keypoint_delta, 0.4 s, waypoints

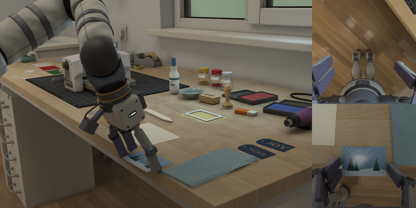R -43 313 737, 26 94 23, 57 4 -82, 96. L -543 48 1085, 0 100 0, 98 0 -20, 120. Camera 324, -1 26 96, 100 4 0

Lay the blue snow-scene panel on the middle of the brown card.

R507484504502499498496500505 L500500500
